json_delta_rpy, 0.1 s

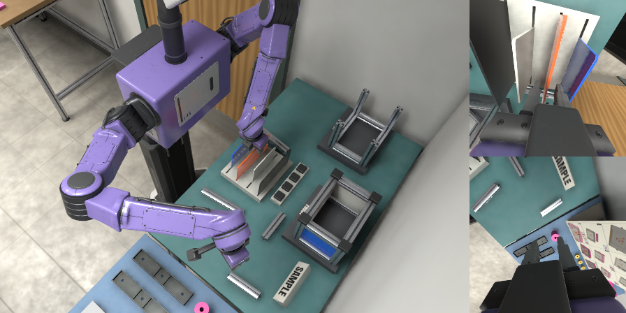R 530 -329 297, 1 0 -100, 95 -32 0, 38. L 310 91 115, 0 24 -97, -100 0 0, 30. Base. Camera 712 -550 1239, -33 42 -84, 78 63 1

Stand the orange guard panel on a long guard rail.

{"left": {"grip": 0.00}}
